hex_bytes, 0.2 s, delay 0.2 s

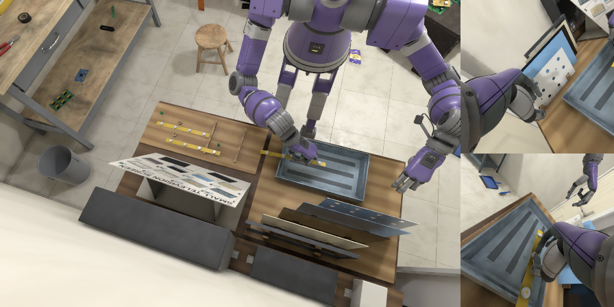R 206 933 345, -4 97 -25, 96 -3 -28, 2, tips 17 34 107, 20 57 109, 6 45 63, -10 43 56. L 486 837 234, -6 98 -20, 61 19 77, 30, tips 15 -25 124, 23 -70 126, 7 -70 125, -10 -40 67. Camera 1853, -6 92 38, 100 7 0

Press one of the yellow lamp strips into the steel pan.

78B9E987F809913815FFF800800800800800800800800800800800800800800800800800800B04800800800800800800800800800800800800
